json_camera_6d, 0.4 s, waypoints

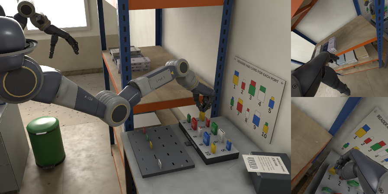R 240 45 1048, 10 88 47, 95 -22 21, 0, tips 15 39 124, 24 52 125, 6 52 125, -10 43 56, -22 41 51. L -372 -197 1142, 2 90 44, -85 24 -46, 96, tips 15 12 123, 21 -106 124, 4 -106 125, -13 -107 122, -28 -104 102. Base. Camera 583, -2 -90 -44
{"right": {"position": [0.240, 0.045, 1.048], "rotation": [-0.286, -0.430, 0.857, 0.953, -0.220, 0.207], "gripper": 0.000, "thumb": [0.015, 0.039, 0.124], "index": [0.024, 0.052, 0.125], "middle": [0.006, 0.052, 0.125], "ring": [-0.010, 0.043, 0.056], "little": [-0.022, 0.041, 0.051]}, "left": {"position": [-0.372, -0.197, 1.142], "rotation": [0.523, 0.369, -0.768, -0.852, 0.243, -0.464], "gripper": 0.096, "thumb": [0.015, 0.012, 0.123], "index": [0.021, -0.106, 0.124], "middle": [0.004, -0.106, 0.125], "ring": [-0.013, -0.107, 0.122], "little": [-0.028, -0.104, 0.102]}, "base": [0.000, 0.000, 0.000]}

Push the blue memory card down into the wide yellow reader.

{"right": {"position": [0.239, 0.045, 1.049], "rotation": [-0.286, -0.430, 0.857, 0.953, -0.219, 0.208], "gripper": 0.008, "thumb": [0.015, 0.033, 0.124], "index": [0.024, 0.057, 0.125], "middle": [0.006, 0.057, 0.125], "ring": [-0.010, 0.043, 0.056], "little": [-0.021, 0.041, 0.051]}, "left": {"position": [-0.372, -0.197, 1.143], "rotation": [0.523, 0.369, -0.768, -0.852, 0.242, -0.464], "gripper": 0.096, "thumb": [0.015, 0.012, 0.123], "index": [0.021, -0.106, 0.124], "middle": [0.004, -0.106, 0.125], "ring": [-0.013, -0.107, 0.122], "little": [-0.028, -0.104, 0.102]}, "base": [0.000, 0.000, 0.000]}
